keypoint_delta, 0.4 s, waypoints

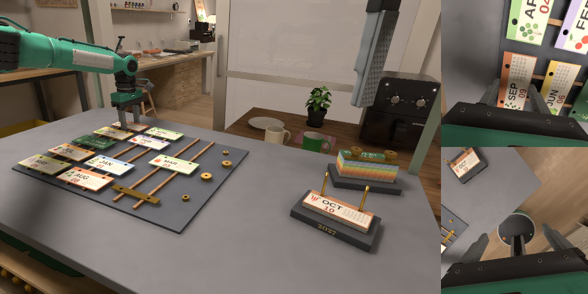R 158 53 179, 0 100 0, 51 0 -86, 110. L -317 359 926, 0 100 -1, -42 -1 -91, 57. Base. Camera 387, 2 43 90, 100 -4 0

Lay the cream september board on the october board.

R500500500500500500500500500 L500497499506500511496499490 B500500500
